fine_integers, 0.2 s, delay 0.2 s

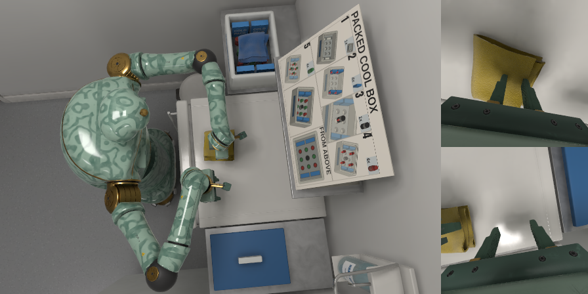R 459 -221 96, 32 -7 -94, 4 -100 9, 60. L 483 -55 36, -1 1 -100, 3 -100 -1, 29. Base. Camera 470 -306 1277, 1 21 -98, 100 -5 0
45852,-22088,9560,30210,870,4937,6002,48305,-5490,3606,-31342,-516,108,2896,0,0,0

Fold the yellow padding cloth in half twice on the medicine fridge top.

45852,-22088,9556,30210,868,4938,6002,48334,-5507,3125,-31352,-517,87,2896,-1,2,0
